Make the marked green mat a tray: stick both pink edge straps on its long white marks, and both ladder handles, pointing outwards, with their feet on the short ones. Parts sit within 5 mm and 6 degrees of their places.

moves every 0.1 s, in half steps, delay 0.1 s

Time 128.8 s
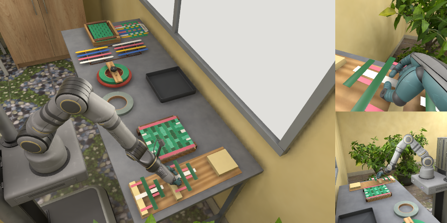C547 R524724371561574529543500410006t515525590i515550592m505538554e440625380

hold
R507496523499500502500
R513492549497498505500
R519490581497498510500
R523488599496498511500
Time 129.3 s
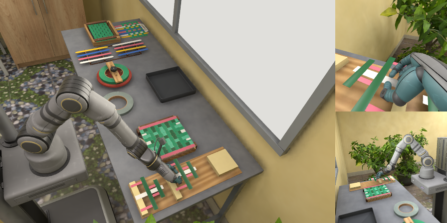C547 R525723374560575529544500410006t515525590i515550592m505538555e440625383

R525490610495500513500
R527490616494498515500
R527492616494498515500
R527494616494498515500
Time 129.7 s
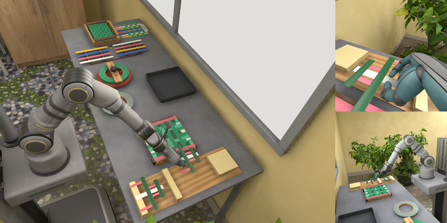C547 R529722393554580527544500410006t515525590i515550592m505538555e440626393

R525498615494500515500t500504498i501496498
R523500614494498515500t500505498i501495498m500500499
R524504612494498515500m500500498
R525510610494498515500t500506498i501494497
